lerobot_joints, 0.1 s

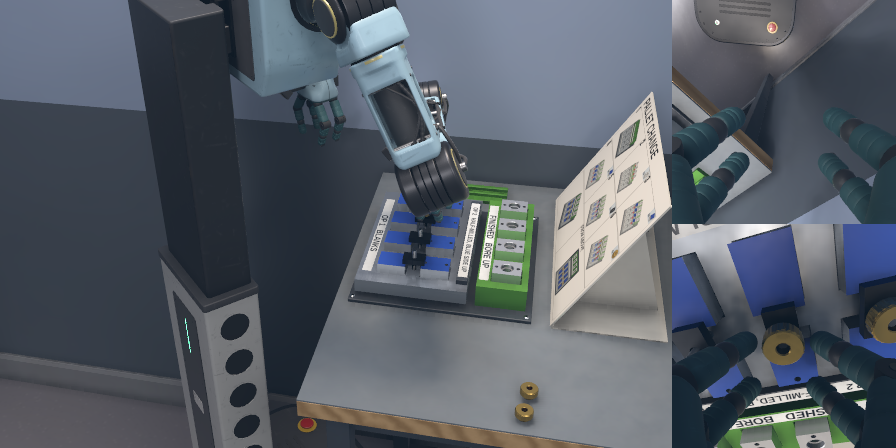R joints 9 30 -56 113 17 -96 26, 313 -127 49, 8 -12 -99, 85 53 0, 35, tips 19 -25 131, 19 25 131, -19 25 131, -19 -25 131. L joints -15 43 -33 136 24 -97 -35, 242 182 104, 0 0 -100, -7 100 0, 52, tips 19 34 131, 19 -34 131, -19 -34 131, -19 34 131. Torso joints 938. Base. Camera -548 -1219 922, 42 72 -55, 85 -52 -3
{"right_j1.pos": 9.3, "right_j2.pos": 30.4, "right_j3.pos": -55.7, "right_j4.pos": 113.0, "right_j5.pos": 16.9, "right_j6.pos": -95.6, "right_j7.pos": 26.2, "right_grip.pos": 31, "right_thumb_x.pos": 18.5, "right_thumb_y.pos": -25.5, "right_thumb_z.pos": 131.2, "right_index_x.pos": 18.6, "right_index_y.pos": 25.3, "right_index_z.pos": 130.9, "right_middle_x.pos": -18.6, "right_middle_y.pos": 24.6, "right_middle_z.pos": 130.8, "right_ring_x.pos": -18.6, "right_ring_y.pos": -24.9, "right_ring_z.pos": 130.8, "left_j1.pos": -14.7, "left_j2.pos": 42.7, "left_j3.pos": -33.3, "left_j4.pos": 136.4, "left_j5.pos": 24.4, "left_j6.pos": -97.0, "left_j7.pos": -34.9, "left_grip.pos": 46, "left_thumb_x.pos": 18.7, "left_thumb_y.pos": 33.9, "left_thumb_z.pos": 131.4, "left_index_x.pos": 18.6, "left_index_y.pos": -34.0, "left_index_z.pos": 131.0, "left_middle_x.pos": -18.6, "left_middle_y.pos": -33.8, "left_middle_z.pos": 131.1, "left_ring_x.pos": -18.6, "left_ring_y.pos": 33.7, "left_ring_z.pos": 131.0, "t1.pos": 938.4, "forward.pos": 0.0, "left.pos": 0.0, "turn_left.pos": 0.0}

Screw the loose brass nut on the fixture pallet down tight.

{"right_j1.pos": 16.3, "right_j2.pos": 36.2, "right_j3.pos": -64.1, "right_j4.pos": 114.6, "right_j5.pos": 22.0, "right_j6.pos": -87.7, "right_j7.pos": -3.4, "right_grip.pos": 31, "right_thumb_x.pos": 18.5, "right_thumb_y.pos": -25.4, "right_thumb_z.pos": 131.2, "right_index_x.pos": 18.6, "right_index_y.pos": 25.5, "right_index_z.pos": 130.8, "right_middle_x.pos": -18.6, "right_middle_y.pos": 24.5, "right_middle_z.pos": 131.0, "right_ring_x.pos": -18.6, "right_ring_y.pos": -24.2, "right_ring_z.pos": 130.7, "left_j1.pos": -14.6, "left_j2.pos": 42.7, "left_j3.pos": -33.3, "left_j4.pos": 136.4, "left_j5.pos": 24.4, "left_j6.pos": -97.1, "left_j7.pos": -34.9, "left_grip.pos": 46, "left_thumb_x.pos": 18.7, "left_thumb_y.pos": 33.8, "left_thumb_z.pos": 131.4, "left_index_x.pos": 18.6, "left_index_y.pos": -33.8, "left_index_z.pos": 131.0, "left_middle_x.pos": -18.6, "left_middle_y.pos": -34.1, "left_middle_z.pos": 131.2, "left_ring_x.pos": -18.6, "left_ring_y.pos": 34.0, "left_ring_z.pos": 131.0, "t1.pos": 938.4, "forward.pos": -0.1, "left.pos": 0.1, "turn_left.pos": 0.0}
